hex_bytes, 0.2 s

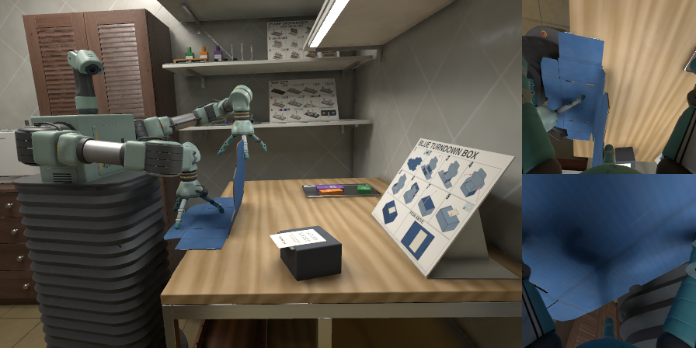R -266 375 1065, 0 100 2, -96 0 -29, 142, tips 0 -110 127, 96 55 128, -96 55 129. L -76 176 1235, 1 100 1, 79 -1 62, 142, tips 0 108 127, 95 -55 129, -96 -55 128. Base. Camera 1218, -1 20 98, 100 4 0

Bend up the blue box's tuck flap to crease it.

80080080080080080000080080080080080080080080080086B77B7F5800800800000800800800800800800800800800800800800
